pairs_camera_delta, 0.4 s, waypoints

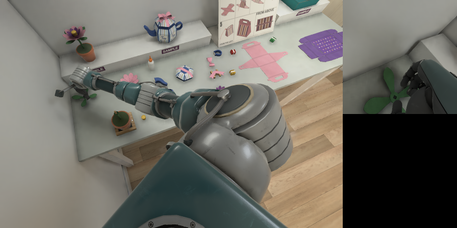R -459 -97 785, -8 51 86, -78 -57 27, 15, tips 17 26 106, 17 68 108, 6 44 74, -10 40 66, -21 39 60. Base. Head -50 65. Camera 695, 0 -42 -91

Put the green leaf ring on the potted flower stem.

position x=+1 y=+12 z=+26 rotation rx=+0.4 ry=+0.0 rz=+0.0 grip=+1 thumb thumb_x=+0 thumb_y=+0 thumb_z=+0 index index_x=+0 index_y=+0 index_z=+0 middle middle_x=+0 middle_y=+0 middle_z=-1 ring ring_x=+0 ring_y=+0 ring_z=+0 little little_x=+0 little_y=+0 little_z=+0 | base forward=+0 left=+0 turn_left=+0.0
